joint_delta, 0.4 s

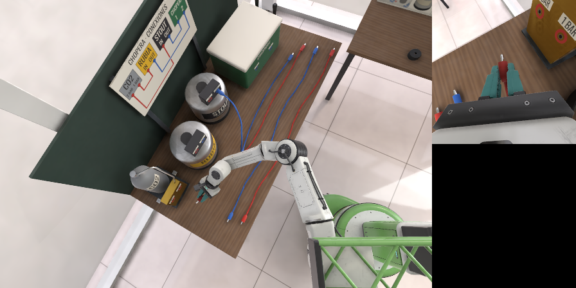R joints 82 89 -126 88 -33 27 -80, 825 -230 97, 52 45 -72, 65 -76 0, 17. Torso joints 398. Base. Camera 534 -129 1436, 15 -26 -95, -99 2 -16

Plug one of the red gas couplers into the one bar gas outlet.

R496541450588503291652483 B500500500
